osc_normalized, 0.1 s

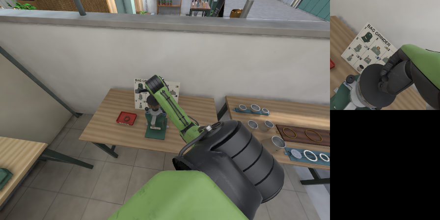R 526 -306 377, 2 -1 -100, 82 -57 2, 13, tips 15 33 124, 21 60 125, 4 61 125, -12 55 122. Base. Head -40 53. Camera 107 -48 893, 46 -38 -80, -64 -77 0

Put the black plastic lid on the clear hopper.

[0.000, 0.000, 0.000, 0.000, 0.000, 0.000, 0.99, 0.001, -0.025, 0.006, 0.004, 0.007, 0.005, 0.001, 0.007, 0.001, 0.000, 0.000, 0.000, 0.000, 0.000, 0.000, 0.000, 0.000]
